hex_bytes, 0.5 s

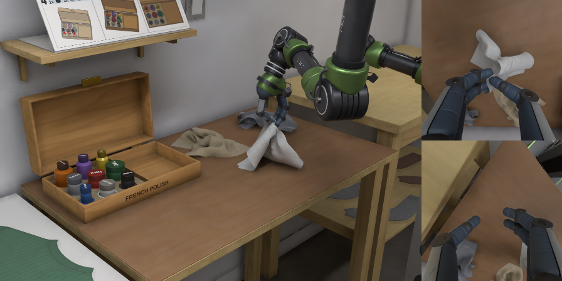R 451 594 1671, 1 100 0, 0 0 -100, 40, tips 0 -29 146, 12 28 146, -12 28 147. L 191 570 1504, 11 99 7, -89 13 -44, 0, tips 0 4 141, 12 -7 144, -12 -6 144. Base. Camera 1527, 0 39 92, 100 -1 0

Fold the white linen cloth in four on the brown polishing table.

800800800800800800AF08008008008008008008008008008BC7E98487A781488EFFF800800800800800800800800800800800800
